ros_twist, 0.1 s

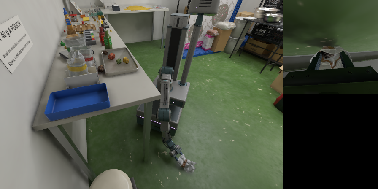R 452 332 41, 35 78 -51, -91 41 0, 52. Base. Camera 1029 191 1236, -69 -30 -66, -40 92 0

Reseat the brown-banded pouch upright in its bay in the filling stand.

twist: {linear: {x: 0.004, y: 0.006, z: 0.000}, angular: {x: 0.00, y: 0.00, z: 0.00}}
gripper: {position: 0.063}
cmd_vel: {linear: {x: 0.000, y: 0.000}, angular: {z: 0.00}}
